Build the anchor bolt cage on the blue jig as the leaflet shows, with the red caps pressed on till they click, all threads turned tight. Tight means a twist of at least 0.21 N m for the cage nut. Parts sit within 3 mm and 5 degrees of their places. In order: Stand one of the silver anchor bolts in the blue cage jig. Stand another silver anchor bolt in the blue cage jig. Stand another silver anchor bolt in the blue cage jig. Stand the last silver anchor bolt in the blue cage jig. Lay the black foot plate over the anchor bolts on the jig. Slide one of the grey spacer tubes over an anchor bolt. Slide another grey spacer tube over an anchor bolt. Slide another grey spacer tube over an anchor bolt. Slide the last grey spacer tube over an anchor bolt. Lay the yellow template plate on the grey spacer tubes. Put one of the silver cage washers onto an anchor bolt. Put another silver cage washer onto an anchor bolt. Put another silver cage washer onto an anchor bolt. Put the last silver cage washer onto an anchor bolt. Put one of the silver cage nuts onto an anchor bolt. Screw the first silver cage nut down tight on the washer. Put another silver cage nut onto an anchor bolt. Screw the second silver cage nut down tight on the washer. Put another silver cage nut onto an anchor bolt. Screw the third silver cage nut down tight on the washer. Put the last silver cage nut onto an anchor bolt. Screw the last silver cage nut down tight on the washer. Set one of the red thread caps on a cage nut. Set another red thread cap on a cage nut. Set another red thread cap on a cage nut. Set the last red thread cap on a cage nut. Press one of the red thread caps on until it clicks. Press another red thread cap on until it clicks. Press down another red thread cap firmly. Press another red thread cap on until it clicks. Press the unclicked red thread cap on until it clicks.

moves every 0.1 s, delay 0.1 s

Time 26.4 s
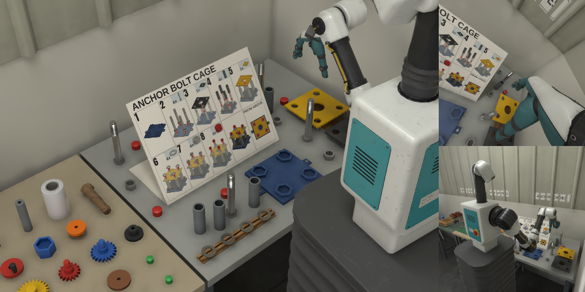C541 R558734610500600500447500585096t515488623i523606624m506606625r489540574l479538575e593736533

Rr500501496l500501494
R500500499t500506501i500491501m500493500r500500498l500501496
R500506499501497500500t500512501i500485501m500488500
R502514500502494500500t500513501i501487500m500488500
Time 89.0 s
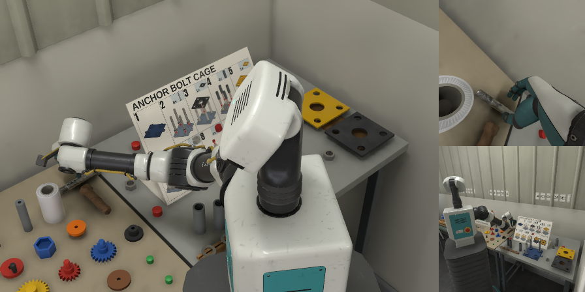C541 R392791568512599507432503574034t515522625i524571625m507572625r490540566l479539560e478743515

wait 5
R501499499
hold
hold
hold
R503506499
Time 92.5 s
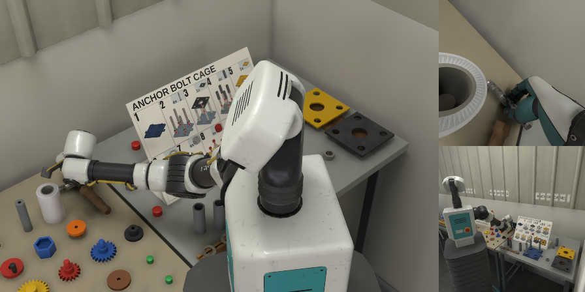C541 R393801568512599507432503573016t515531626i521564627m504559628r490540566l479539560e477745511

R502488499t496516495
R501484499t497521492i500498500m500490496
R500484499
R500484498
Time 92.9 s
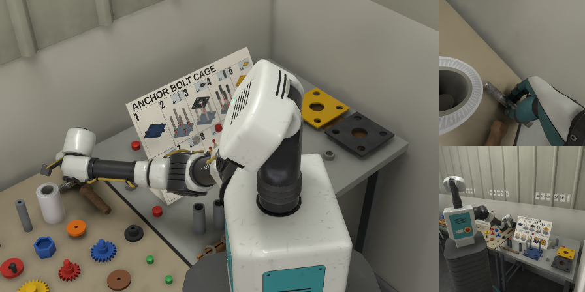C541 R393798568513599506432504574014t512535625i521565627m504563629r490540566l479539560e478744513

R500488499t498504499
Rt498505498
Rt499507498
R501495499t501513497i499496500
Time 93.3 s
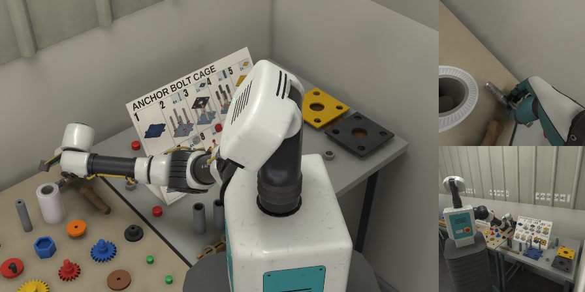C541 R393796568513599506432504574015t511533625i521564627m503561629r490540566l479539560e478744514

Rt502517495
R501496499t503521493i499495499
hold
hold
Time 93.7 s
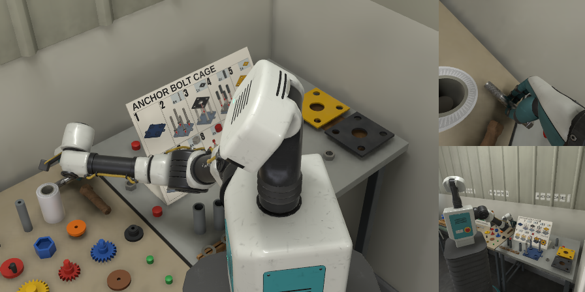C541 R393795568513599506432504574014t513534625i520564628m503561629r490540566l479539560e478744514

R501487499t499505499
R501475499t499507498
R501462499t499510497
R501456498t500516495
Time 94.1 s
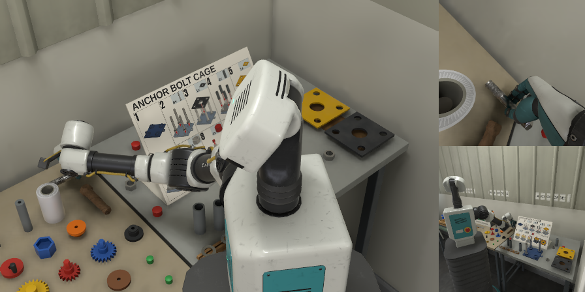C541 R393792568512599507432504574015t514532625i520563627m503560628r490540566l479539560e479743515

R501451498t501520494
R500449497t502524492
R500450493
R499452487
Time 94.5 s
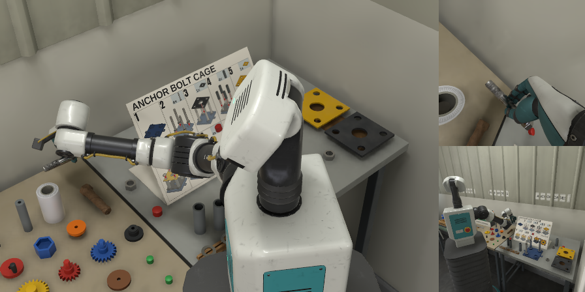C541 R393775568512599507432504574014t514534625i520564627m503561629r490540566l479539560e480737521

R497456478
R495461470500499500500
R494470461500497500500
R493478457500494500500
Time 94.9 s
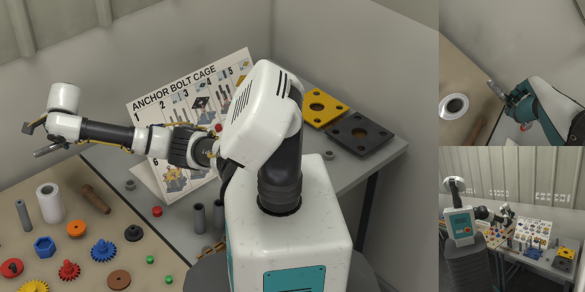C541 R391758559512599507432504573013t515535625i520566628m503562629r490540566l479539560e477734522

R493486454500492500500
R493489453500492500500
R493492451500492500500
R493492452500492500500
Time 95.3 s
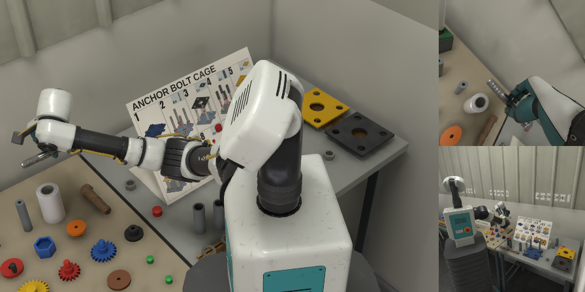C541 R388753544511599508426503567013t515535625i520566628m503562629r490540566l479539560e474739516

R493492452500492500500
R493492452500492499500
R493493452500492499500
R493493452500492500500
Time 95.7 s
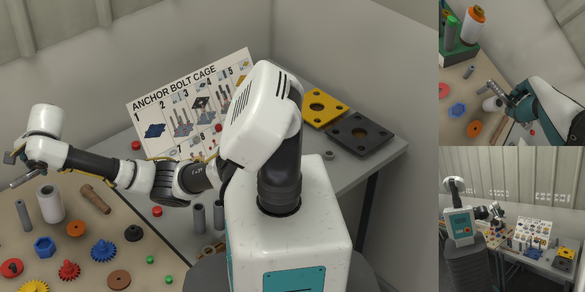C541 R385752526511599509419503559013t515535625i520566628m503562629r490540566l479539560e468746503

R493492452500492500500
R493492452500492500500
R492492452500492500500
R493493452499492500500
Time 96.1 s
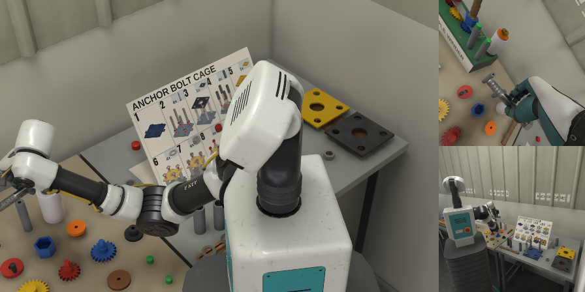C541 R382750505510599511413504548013t515535625i520566628m503562629r490540566l479539560e460751482

R493492452500492500500
R493492452500492500500
R493492451500492500500
R493492452500492500500
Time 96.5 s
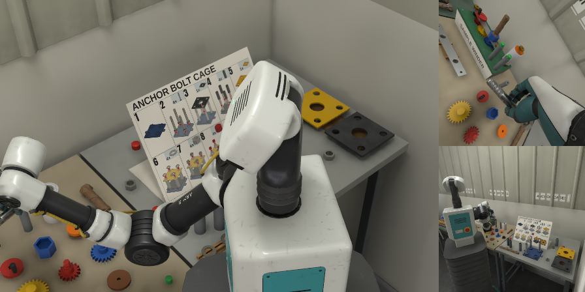C541 R379748487509599512408504539013t515535625i520566628m503562629r490540566l479539560e455751464

R493493454500492500500
R494493458500493500500
R496494467499494500500
R497495476499496501500
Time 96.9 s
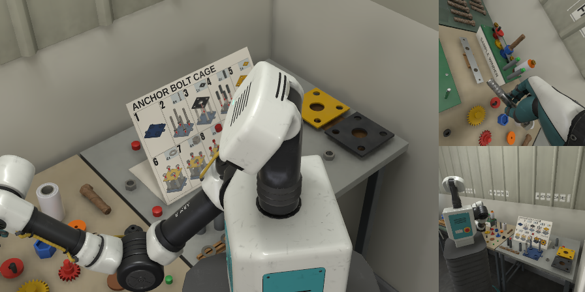C541 R376746470508599512405504530013t515535625i520566628m503562629r490540566l479539560e454748449

R499496487
R500497493
hold
hold
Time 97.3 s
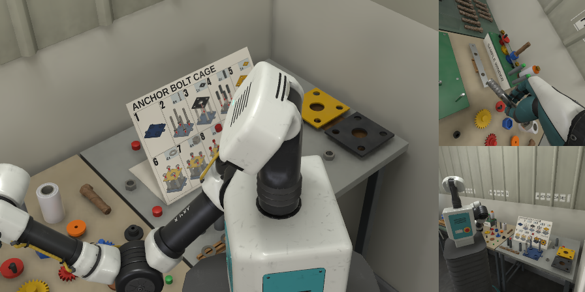C541 R375746465507599512404504527013t515535625i520566628m503562629r490540566l479539560e454748447

hold
R502496499501500500500 B499499498
B496496492
B492493482
R502497501 B487489472
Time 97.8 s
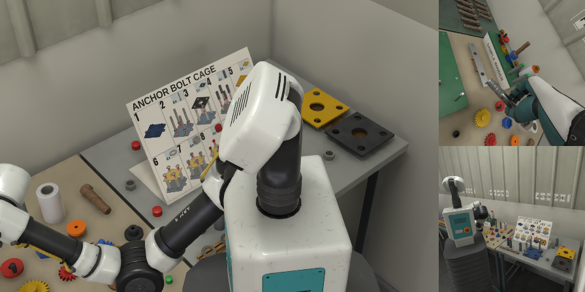C541 R376746468507599512404504528013t515535625i520566628m503562629r490540566l479539560e456748449

B483485463
B479481455
B476478447
B472476439
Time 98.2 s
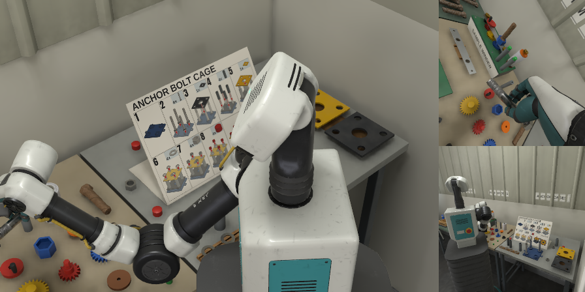C541 R388746488508599512407503538013t515535625i520566628m503562629r490540566l479539560e465748460

B469473432
B466471427
B464470424
B462469420
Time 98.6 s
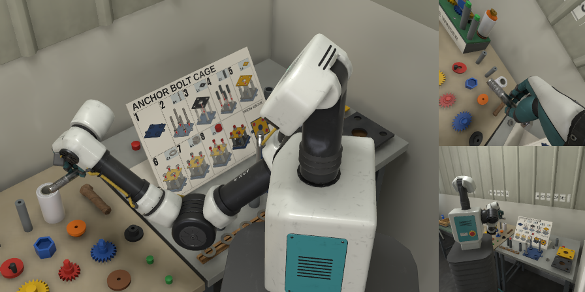C541 R421746529511599509418504557013t515535625i520566628m503562629r490540566l479539560e493748487

B461468417
B460468416
B460468417
B461468418
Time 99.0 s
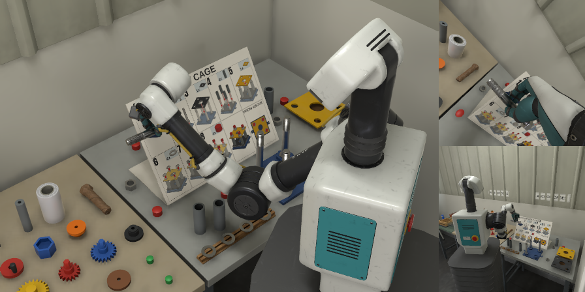C541 R467746563513599506434504575013t515535625i520566628m503562629r490540566l479539560e527748506

B463469420
B464470422
B466472427
B468473433
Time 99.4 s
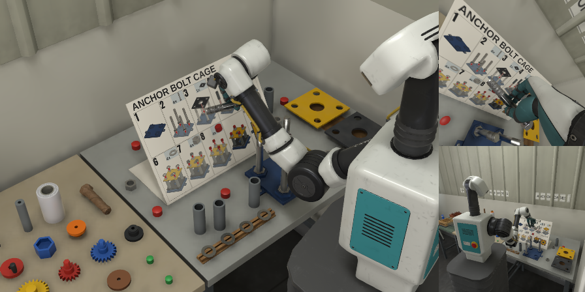C541 R517746585514599503453504588013t515535625i520566628m503562629r490540566l479539560e562748515

B472476440
B475479446
B479482455
B483485463
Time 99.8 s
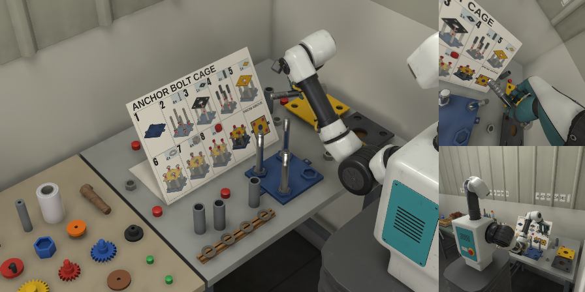C541 R557746594514599501469503595013t515535625i520566628m503562629r490540566l479539560e587748517

B488488472
B492492481
B496496491
hold
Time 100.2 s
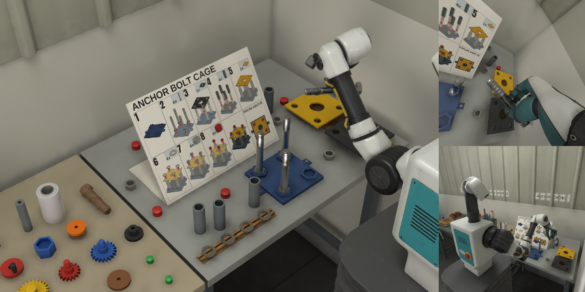C541 R575746595514599500477503597013t515535625i520566628m503562629r490540566l479539560e597748516

hold
hold
hold
hold
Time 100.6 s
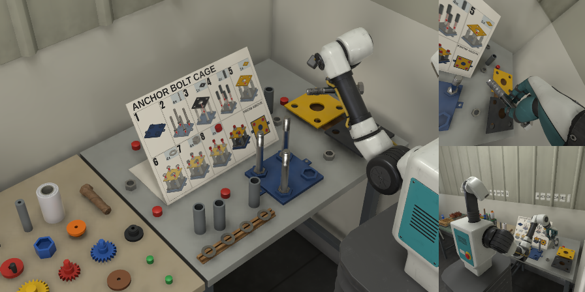C541 R574746595514599500477504597013t515535625i520566628m503562629r490540566l479539560e597748516

hold
hold
hold
hold
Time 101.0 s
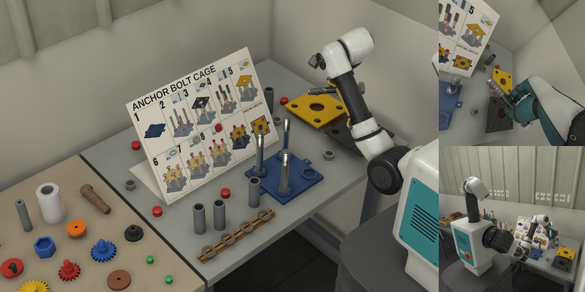C541 R575746595514599500477503597013t515535625i520566628m503562629r490540566l479539560e597748516

hold
hold
R500499498500499503500
R500501497499498507500
R500504496499497511500
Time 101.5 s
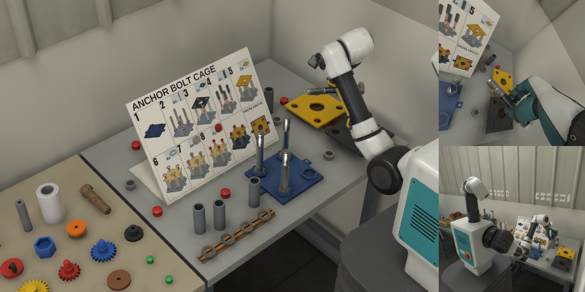C541 R575746595513599500476503597013t515535625i520566628m503562629r490540566l479539560e597748517

R500505495498496514500
R500507495498495516500
R499507495498495518500
R499508495497495518500
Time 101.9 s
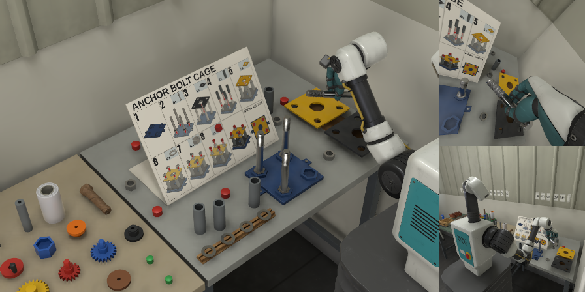C541 R574749594493600497470501595013t515535625i520566628m503562629r490540566l479539560e609754517

R499508495497495518500
R499508495497495518500
R499508495496495518500
R498508495496494518500
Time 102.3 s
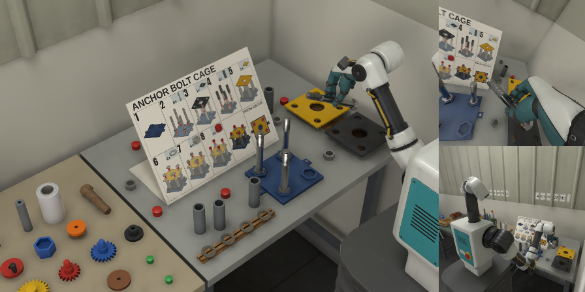C541 R573754592470595492464497593013t515535625i520566628m503562629r490540566l479539560e626759517

R498508495496494518500
R498509495496495518500
R498509495496495518500
R498509495495495518500
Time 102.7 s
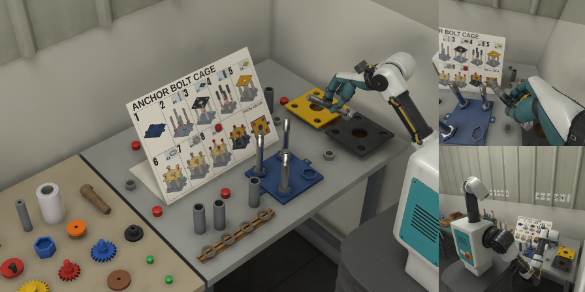C541 R571757590450585483458493591013t515535625i520566628m503562629r490540566l479539560e644760516

R498509494495495518500
R498509494495495518500
R497509494495495518500
R497509495494495517500
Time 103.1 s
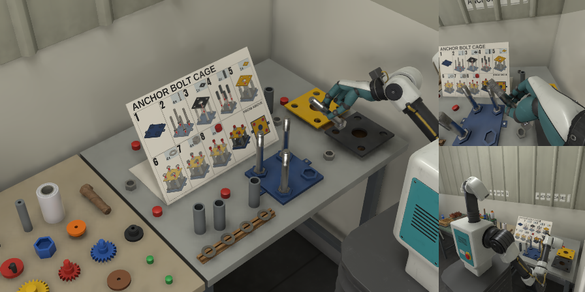C541 R570761588435571475455490588013t514535625i520566628m503562629r490540566l479539560e653759515

R497509494494495517500
R497508494494495517500
R497509493494495517500
R496508493494495517500
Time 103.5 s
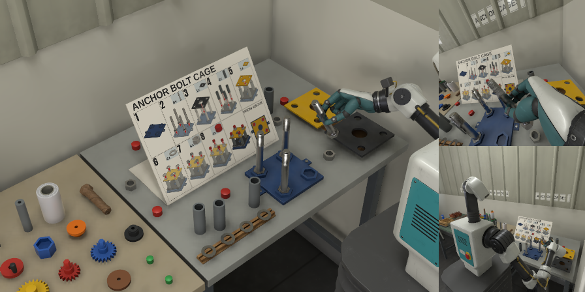C541 R568765586421550463451486586013t514535625i520566628m503562629r490540566l479539560e661757515

R495508492493495517500
R495507492493495517500
R494507492493494517500
R493508490493495516500
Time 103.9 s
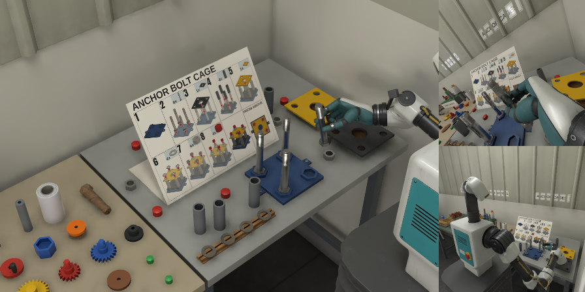C541 R566768583415528455449482584013t514535625i520566628m503562629r490540566l479539560e659757515

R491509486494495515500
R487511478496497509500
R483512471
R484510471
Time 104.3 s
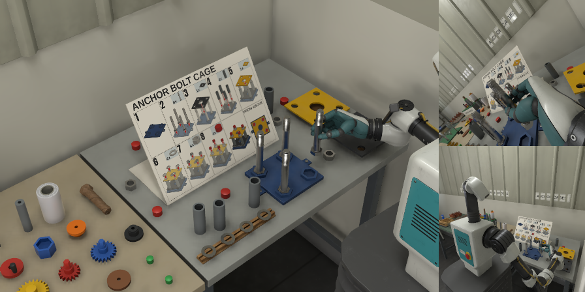C541 R562773577415510449448480583013t514536625i520566628m503562629r490540566l479539560e655760512

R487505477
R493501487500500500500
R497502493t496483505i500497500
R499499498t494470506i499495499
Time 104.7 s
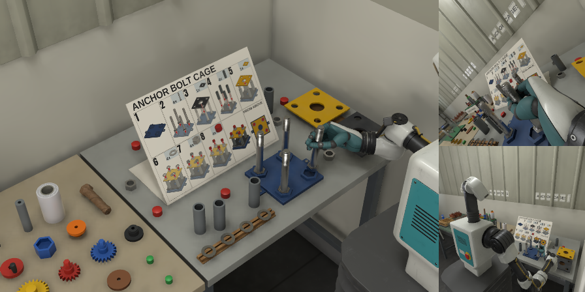C541 R558775570415510449448480583000t516550620i520561627m504552625r490540566l479539560e653762508

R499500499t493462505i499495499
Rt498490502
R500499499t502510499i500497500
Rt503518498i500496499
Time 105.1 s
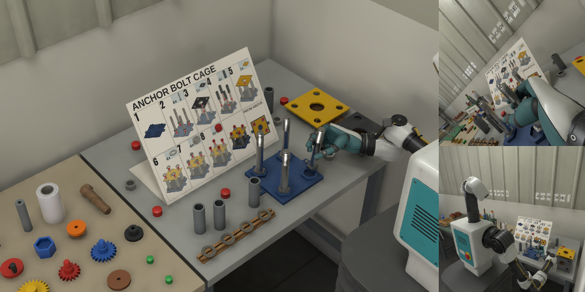C541 R558775570415510448448480583020t509518626i519556626m504550624r490540566l479539560e653763508

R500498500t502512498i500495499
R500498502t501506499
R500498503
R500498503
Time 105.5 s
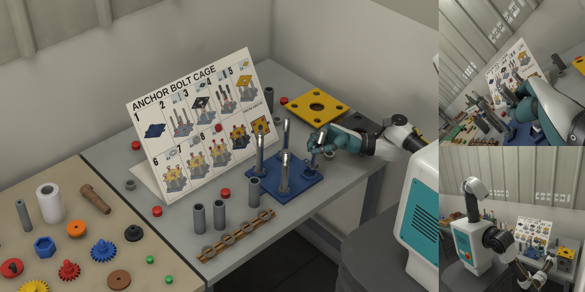C541 R558775570415510448448480583000t512536624i519551625m504550624r490540566l479539560e653762508

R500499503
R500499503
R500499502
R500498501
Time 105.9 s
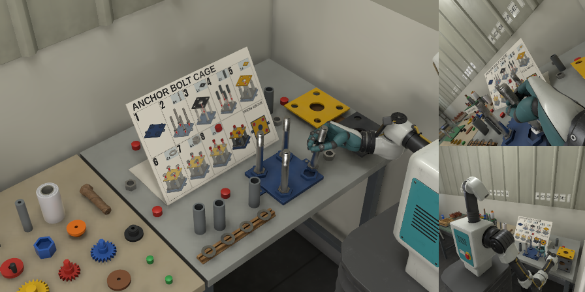C541 R558775572415510448448480583000t512537624i519551625m504550624r490540566l479539560e653762509

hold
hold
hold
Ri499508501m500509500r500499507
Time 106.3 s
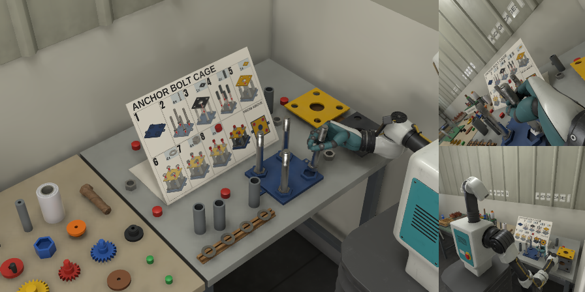C541 R558775572415510448448480583000t512537624i519551625m504550624r490540566l479539560e653762510

Ri498508501r500501508
Ri497508501m500510501r500502509
Ri498508500m500508502r500502508
Ri499508500m500506501r500498505
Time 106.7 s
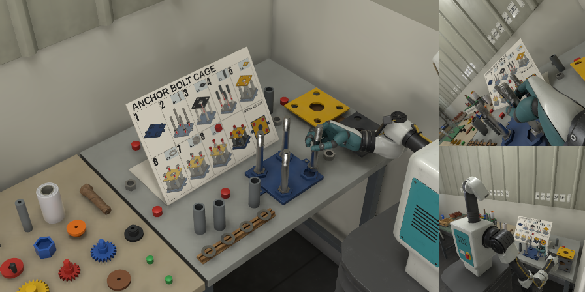C541 R558775572415510448448480583008t512537624i517560626m504560624r490541575l479539560e653762510

Ri502505500r501494500
Ri504501500r501493498
Ri504500499r501494497
Rr500496498
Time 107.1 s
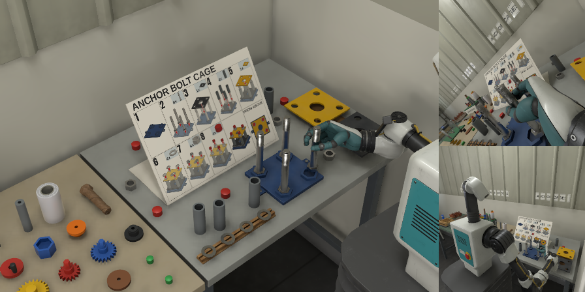C541 R558775572415510448448480583013t513537624i520565626m504565625r491534577l479539560e653762510

hold
Rr500498499
Rr500499500
hold
Rt498484499i500511500m500511500r500501493
Rt497481499
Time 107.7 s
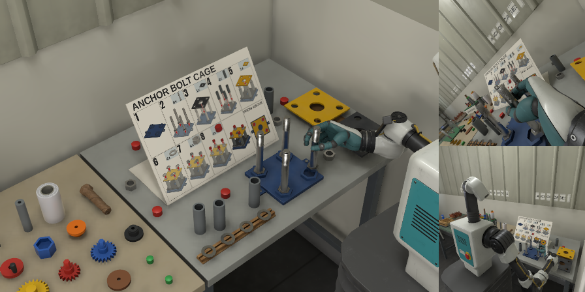C541 R558775572415510448448480583013t513537624i521566625m504565625r491531575l479539560e653762510

Ri500509500m500510500r500501494
Rt499493500
hold
Rm500501500
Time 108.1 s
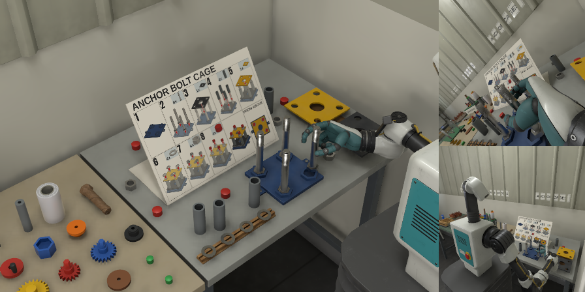C541 R558775572415510448448480583045t510518624i521577625m504577625r491532568l479539560e653762510

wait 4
R501499500t505503500i503500500m502499500r499508498
R504499501t506512499i502495500m502495499r499507498l500500498
R508498504t504504500i502499500m502498500r500506499l500500499
R511497506t502511498i500494499m500494499r500501499l500500499
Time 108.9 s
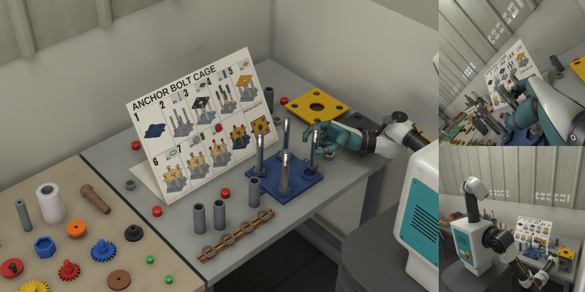C541 R559775573415510448448480583035t514525624i523575625m506575625r490539566l479539559e653762510

R515496509t500494501i501500500m500500501r500501501l500500501
R518494510
R520490510
R518487509m500501500
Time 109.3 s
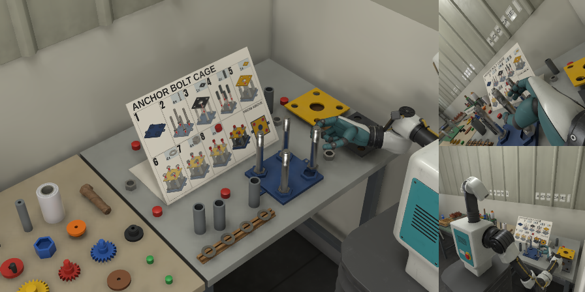C541 R566773577415510449448480583039t515520624i524574625m506574626r490540566l479539559e658758514

R513487507502499497500
R507489505504498494500
R503489504506496491500
R503487504507495488500
